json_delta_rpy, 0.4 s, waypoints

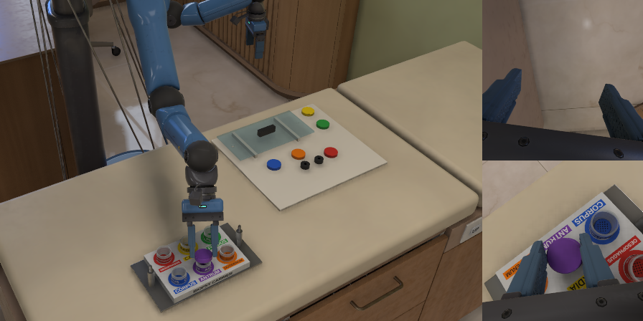R 77 -893 859, -14 -61 -78, -98 22 0, 41. L 529 67 816, 0 0 -100, 0 100 0, 94. Base. Camera -170 -1821 1925, 26 73 -63, 95 -30 4

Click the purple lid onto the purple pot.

{"right": {"position": {"x": -1.3, "y": -5.6, "z": -7.5}, "rotation": {"roll": 2.9, "pitch": -0.9, "yaw": 0.0}, "grip": 0.33}, "left": {"position": {"x": 0.0, "y": -0.2, "z": 0.0}}, "base": {"forward": -0.1, "left": 0.2, "turn_left": 0.0}}
